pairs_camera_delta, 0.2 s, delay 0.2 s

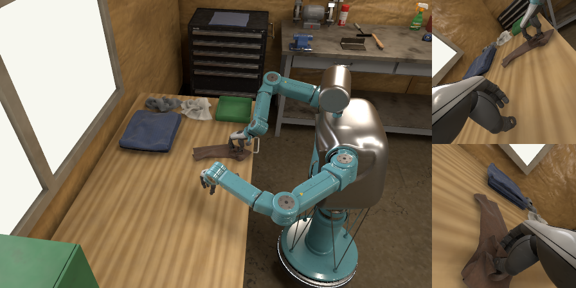R 104 28 1732, -4 75 66, -80 -42 43, 20, tips 15 29 124, 21 64 125, 4 64 125. L -30 196 1447, 0 77 64, 44 58 -69, 31, tips 15 -24 124, 21 -70 125, 4 -70 125. Base. Camera 1979, 1 -77 -64

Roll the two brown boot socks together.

R: position x=+10 y=-13 z=-20 rotation rx=+1.6 ry=-1.3 rz=+1.5 grip=-4 thumb thumb_x=+0 thumb_y=+5 thumb_z=-1 index index_x=+0 index_y=-4 index_z=-1 middle middle_x=+0 middle_y=-1 middle_z=+0 | L: position x=+0 y=+0 z=+0 grip=+1 thumb thumb_x=+0 thumb_y=+0 thumb_z=+0 middle middle_x=+0 middle_y=+1 middle_z=+0 | base forward=+0 left=+0 turn_left=+0.0
